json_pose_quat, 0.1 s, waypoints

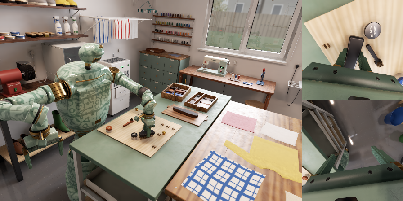R 433 -527 174, 1 0 -100, -21 -98 0, 110. L 565 30 55, 1 -1 -100, -85 53 -1, 35. Base. Camera 1107 -828 757, -48 77 -42, 83 55 7
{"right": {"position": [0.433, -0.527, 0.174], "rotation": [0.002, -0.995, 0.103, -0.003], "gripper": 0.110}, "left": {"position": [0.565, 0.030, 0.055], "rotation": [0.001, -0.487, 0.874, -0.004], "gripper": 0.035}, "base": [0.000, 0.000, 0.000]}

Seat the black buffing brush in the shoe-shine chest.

{"right": {"position": [0.432, -0.527, 0.174], "rotation": [-0.001, -0.995, 0.100, 0.000]}, "left": {"position": [0.561, 0.044, 0.082], "rotation": [0.000, -0.486, 0.874, -0.004], "gripper": 0.025}}
